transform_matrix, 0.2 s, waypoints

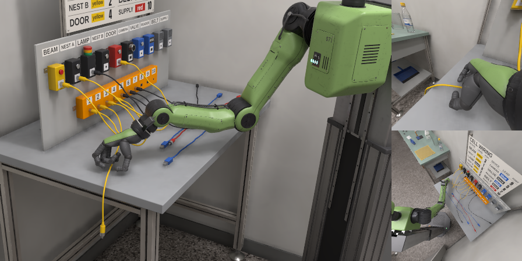R 680 -188 12, 33 36 -87, 79 -60 5, 16, tips 17 25 107, 17 69 107, 7 43 74, -10 40 66. Base. Camera 1006 983 676, -42 -82 -40, -90 43 6
matrix: 0.508 0.795 0.332 0.680 0.711 -0.604 0.360 -0.188 0.487 0.053 -0.872 0.012; gripper: 0.016; thumb: 0.017 0.025 0.107; index: 0.017 0.069 0.107; middle: 0.007 0.043 0.074; ring: -0.010 0.040 0.066
base: 0.000 0.000 0.000

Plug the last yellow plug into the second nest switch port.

matrix: 0.507 0.796 0.330 0.682 0.710 -0.603 0.365 -0.182 0.489 0.049 -0.871 -0.001; thumb: 0.017 0.025 0.106; middle: 0.007 0.044 0.074; ring: -0.010 0.041 0.065
